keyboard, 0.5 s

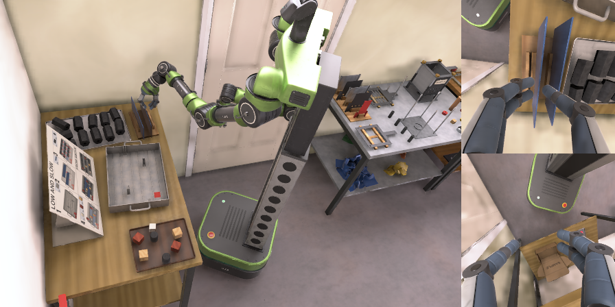R 178 1431 1453, 2 98 -18, 6 -18 -98, 60, tips 0 -39 145, 12 38 147, -12 38 147. L -224 1341 1411, -11 99 -5, -92 -12 -38, 12, tips 0 15 145, 12 -14 147, -12 -14 147. Base. Camera 1484, 12 76 64, 99 -16 0

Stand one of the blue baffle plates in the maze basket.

L> a6 f40 w5
